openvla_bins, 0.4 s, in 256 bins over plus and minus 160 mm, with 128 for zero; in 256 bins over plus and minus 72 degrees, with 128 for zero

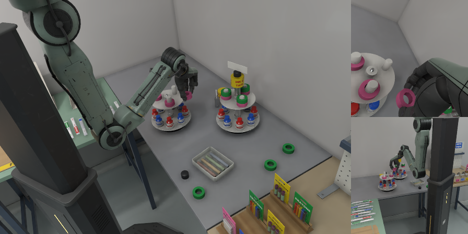R 49 -103 1227, 15 78 61, 33 -62 71, 37, tips 19 28 148, 31 84 149, 7 84 150, -13 51 67. Base. Camera 893, -14 -77 -62

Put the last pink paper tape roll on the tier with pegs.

90 86 172 127 117 120 49 128 128 128 128 128 128 128 128 128 128 128 128 128 128 128
